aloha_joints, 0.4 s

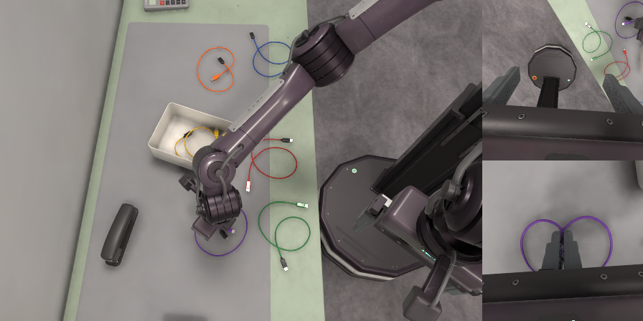R joints 39 26 -26 40 -55 -59 142, 574 -376 35, 3 -17 -98, -100 -8 -1, 3. L joints 125 -8 -114 67 -78 43 162, 510 -70 447, 0 0 -100, 0 -100 0, 110. Torso joints 932. Camera 706 -176 945, -30 -25 -92, -64 77 0
[2.182, -0.137, -1.985, 1.173, -1.362, 0.744, 2.829, 1.00, 0.686, 0.452, -0.450, 0.701, -0.957, -1.025, 2.486, 0.03, 0.932]

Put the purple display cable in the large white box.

[2.183, -0.132, -1.983, 1.179, -1.362, 0.741, 2.832, 1.00, 0.535, 0.578, -0.348, 1.199, -1.236, -1.113, 2.639, 0.01, 0.932]
